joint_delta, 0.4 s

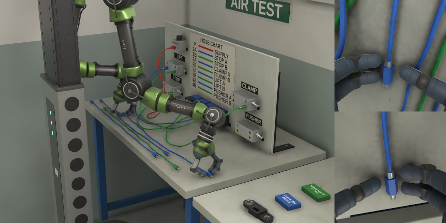R joints 53 2 81 -28 -99 -53, 276 -547 853, 14 -7 -99, 99 3 14, 22, tips 0 -19 129, 12 20 131, -12 20 131. L joints -8 -24 105 1 -113 9, 252 210 852, 14 8 -99, -99 0 -14, 22, tips 0 19 128, 12 -19 131, -12 -20 130. Torso joints 791. Base. Camera -681 -2018 1776, 44 83 -35, 88 -47 -1

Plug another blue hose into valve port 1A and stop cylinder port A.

R499500498501502502485t500508501i500492500m500492500 L500501497499505501487t500494501i500508500m500508500 B500500500
